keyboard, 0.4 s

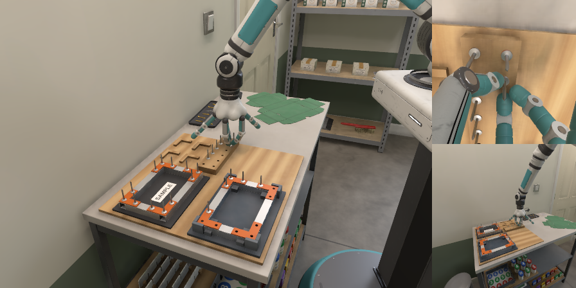R 32 510 916, 0 100 0, 28 0 -96, 11, tips 0 -14 147, 112 -37 130, 8 11 147, -8 11 147, -113 -37 129. Base. Camera 560, -1 50 87, 100 3 0

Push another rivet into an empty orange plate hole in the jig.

> d1 w1 x11 thumb 0 6 0 middle -4 -6 3 ring 4 -5 2
